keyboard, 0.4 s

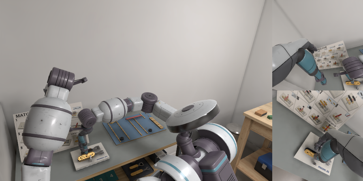R -290 806 892, 17 94 -30, -47 34 82, 16, tips 21 40 153, 34 76 154, 9 76 154. L -367 435 793, -11 97 23, 71 24 -67, 119, tips 22 14 152, 30 -130 154, 6 -130 154. Base. Camera 884, 1 40 92, 100 -3 0

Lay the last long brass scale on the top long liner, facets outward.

R> d6 f15 s10 k5 l3 x1
